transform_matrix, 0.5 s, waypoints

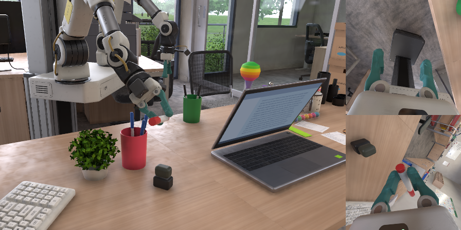R 489 -529 931, 68 -45 -58, 70 18 69, 15. L 351 120 906, 0 0 -100, 0 -100 0, 72. Camera 651 -1212 1171, -19 93 -32, 98 21 3
right matrix: 0.205 0.702 0.683 0.489 0.877 0.179 -0.447 -0.529 -0.435 0.690 -0.578 0.931; gripper: 0.015
left matrix: 1.000 0.000 -0.003 0.351 0.000 -1.000 0.003 0.120 -0.003 -0.003 -1.000 0.906; gripper: 0.072

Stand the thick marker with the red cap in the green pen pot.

right matrix: -0.024 0.309 0.951 0.494 0.998 0.071 0.002 -0.440 -0.066 0.948 -0.310 0.944; gripper: 0.000
left matrix: 1.000 0.000 -0.001 0.351 0.000 -1.000 0.001 0.120 -0.001 -0.001 -1.000 0.906
